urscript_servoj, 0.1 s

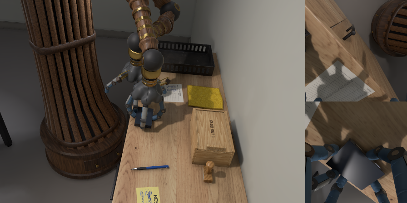R joints -59 78 117 79 -87 -64 22, 672 -20 21, -6 -5 -100, 71 -71 0, 103, tips 0 -62 178, 43 0 179, 0 61 178, -41 0 178. L joints 41 44 -99 107 45 -99 120, 517 55 13, -5 4 -100, -60 -80 0, 195, tips 0 137 159, 137 6 162, 0 -138 162, -138 0 162. Torso joints 454. Camera 1329 -592 816, -56 53 -63, 65 76 6
servoj([-1.0235, 1.3697, 2.0361, 1.3860, -1.5132, -1.1094, 0.3766]) # right
rq_move(120) # right
set_thumb([0.000, -0.062, 0.178]) # right
set_index([0.043, 0.000, 0.179]) # right
set_middle([0.000, 0.061, 0.178]) # right
set_ring([-0.041, 0.000, 0.178]) # right
servoj([0.7199, 0.7673, -1.7272, 1.8606, 0.7905, -1.7263, 2.0989]) # left
rq_move(0) # left
set_thumb([0.000, 0.137, 0.159]) # left
set_index([0.137, 0.006, 0.162]) # left
set_middle([0.000, -0.138, 0.162]) # left
set_ring([-0.138, 0.000, 0.162]) # left
set_torso([0.454])

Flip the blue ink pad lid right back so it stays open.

servoj([-1.0242, 1.3691, 2.0355, 1.3895, -1.5184, -1.1137, 0.3729]) # right
rq_move(140) # right
set_thumb([0.000, -0.039, 0.172]) # right
set_index([0.011, 0.000, 0.164]) # right
set_middle([0.000, 0.029, 0.169]) # right
set_ring([-0.010, 0.000, 0.163]) # right
servoj([0.7335, 0.7642, -1.7347, 1.8603, 0.7619, -1.7202, 2.1223]) # left
set_index([0.140, -0.001, 0.161]) # left
